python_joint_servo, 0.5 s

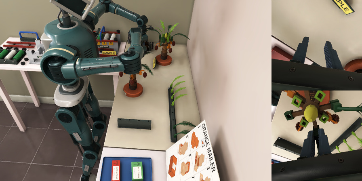R joints 97 1 -93 95 -86 90 -43, 371 73 1083, 6 -6 -100, 69 72 0, 10. L joints 98 83 -109 111 87 -80 55, 379 414 1011, 0 1 -100, 45 -89 -1, 35. Torso joints 495. Base. Camera 429 -978 1823, -5 75 -66, 100 7 0
right.servo_j([1.691, 0.021, -1.624, 1.659, -1.509, 1.569, -0.742])
right.gripper.move(0.010)
left.servo_j([1.716, 1.441, -1.896, 1.929, 1.517, -1.400, 0.959])
left.gripper.move(0.035)
torso.move(0.495)
base.move(0.000, 0.000, 0.000)

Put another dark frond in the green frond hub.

right.servo_j([1.675, 0.018, -1.640, 1.658, -1.525, 1.555, -0.741])
right.gripper.move(0.000)
left.servo_j([1.715, 1.439, -1.896, 1.926, 1.519, -1.400, 0.957])
